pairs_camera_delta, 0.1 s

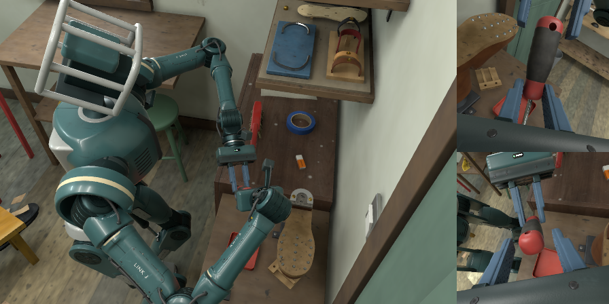R 56 110 1069, -21 -3 98, 97 -10 20, 52. L 36 103 1154, 14 96 -25, -97 9 -22, 26. Base. Camera 1186, 0 -65 -76

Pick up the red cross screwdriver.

R: position x=-6 y=-1 z=+28 rotation rx=+0.4 ry=+0.0 rz=+0.1 | L: position x=+0 y=+0 z=+0 rotation rx=-0.1 ry=+0.0 rz=+0.0 grip=-25
